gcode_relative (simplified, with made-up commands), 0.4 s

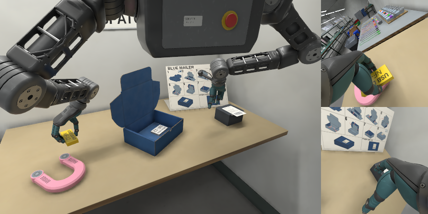R 234 -245 154, -6 14 -99, 69 -71 -14, 96, tips 15 -12 123, 24 106 124, 6 106 125, -10 41 66. L 177 460 119, 1 1 -100, 36 -93 -1, 40, tips 15 -15 124, 21 -70 126, 4 -70 125, -13 -70 121. Base. Camera -581 265 577, 87 -24 -43, -27 -96 0

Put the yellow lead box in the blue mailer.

T2 G91 G1 X-69.6 Y-62.7 Z0.1 A-0.2 B0.1 C-11.5 S25.4
